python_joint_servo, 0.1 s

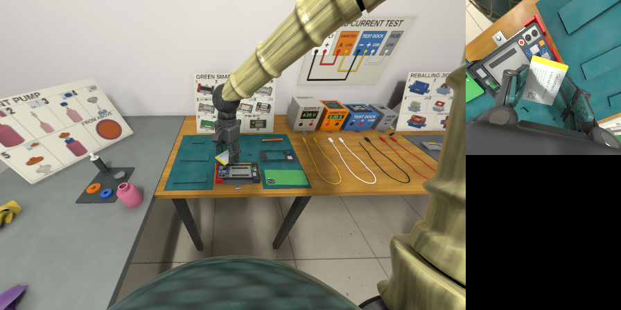R joints 148 10 35 118 -37 -46 104, 600 -7 891, 0 1 -100, 76 65 1, 61. Torso joints 466. Head -3 43. Camera 133 -5 1320, 73 -4 -68, -5 -100 0
arm.servo_j([2.580, 0.182, 0.617, 2.055, -0.640, -0.798, 1.808])
arm.gripper.move(0.061)
torso.move(0.466)
head.move(-0.052, 0.750)

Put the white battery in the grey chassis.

arm.servo_j([2.671, 0.142, 0.533, 2.137, -0.536, -0.729, 2.086])
arm.gripper.move(0.055)
